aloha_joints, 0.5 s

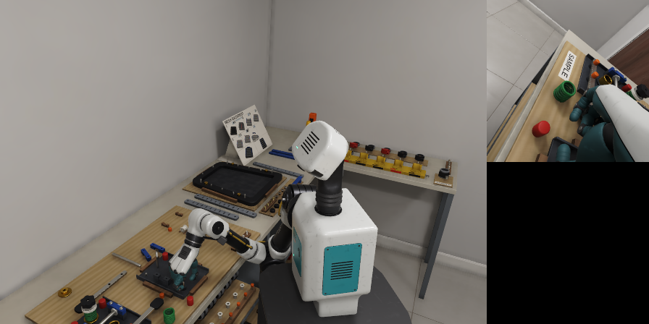R joints 9 20 135 47 -102 -20, 395 -192 874, 1 0 -100, 64 77 0, 20, tips 17 22 107, 17 71 108, 7 43 74, -10 40 66, -22 40 59. Torso joints 300. Base. Camera 338 784 1773, -12 -90 -42, -99 12 2
[0.157, 0.353, 2.357, 0.825, -1.782, -0.357, 0.21, 0.017, 0.022, 0.107, 0.017, 0.071, 0.108, 0.007, 0.043, 0.074, -0.010, 0.040, 0.066, -0.022, 0.040, 0.059, 0.300, 0.000, 0.000, 0.000]

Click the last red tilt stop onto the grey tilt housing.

[0.115, 0.209, 2.306, 0.733, -1.810, -0.542, 0.21, 0.017, 0.022, 0.106, 0.017, 0.072, 0.108, 0.007, 0.044, 0.073, -0.010, 0.040, 0.066, -0.022, 0.040, 0.059, 0.300, 0.000, 0.000, 0.001]
